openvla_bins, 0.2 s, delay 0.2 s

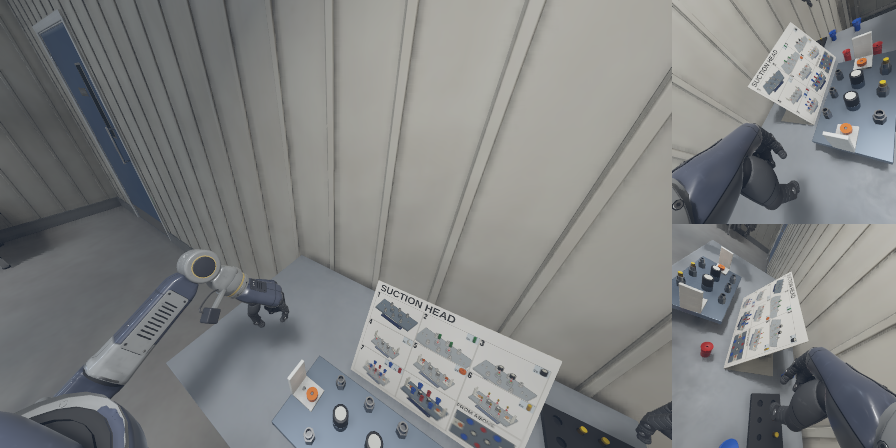R 536 369 361, -2 84 54, -53 -46 71, 17, tips 15 24 125, 15 70 126, 6 44 74, -10 40 66, -22 39 60. L -166 250 582, 0 84 54, -96 14 -22, 22, tips 15 -21 124, 15 -73 125, 6 -43 74, -10 -40 66, -21 -39 60. Base. Camera 766, 0 -84 -54

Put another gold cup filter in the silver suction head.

164 131 133 128 148 141 46 128 128 128 128 128 128 128 128 128 128 128 128 128 128 128 128 128 128 128 128 128 58 128 128 128 128 128 128 128 128 128 128 128 128 128 128 128 128 128 128
